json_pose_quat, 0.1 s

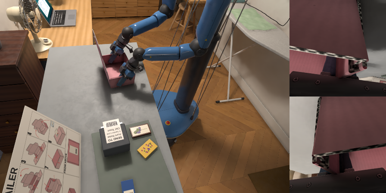R 520 -95 32, 56 3 -83, -6 100 0, 13. L 510 130 30, 56 3 -83, -7 100 -1, 14. Base. Camera 649 909 833, -25 -60 -76, -95 30 7
{"right": {"position": [0.520, -0.095, 0.032], "rotation": [0.294, -0.029, 0.955, 0.007], "gripper": 0.013}, "left": {"position": [0.510, 0.130, 0.030], "rotation": [0.294, -0.033, 0.955, 0.006], "gripper": 0.014}, "base": [0.000, 0.000, 0.000]}

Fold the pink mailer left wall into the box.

{"right": {"position": [0.521, -0.094, 0.030], "rotation": [0.298, -0.031, 0.954, 0.008], "gripper": 0.004}, "left": {"position": [0.504, 0.133, 0.001], "rotation": [0.315, -0.036, 0.948, 0.012], "gripper": 0.012}}
